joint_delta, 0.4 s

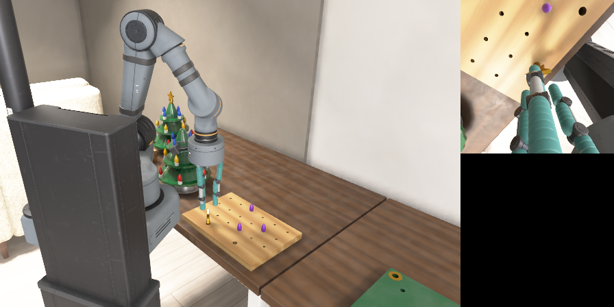R joints -31 109 4 144 -8 37 -53, 241 -120 99, 1 0 -100, -59 -81 -1, 33. Torso joints 732. Base. Camera -592 -503 664, 85 32 -41, 36 -93 1

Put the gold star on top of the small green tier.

R483507510496484491526500 T501 B500500500
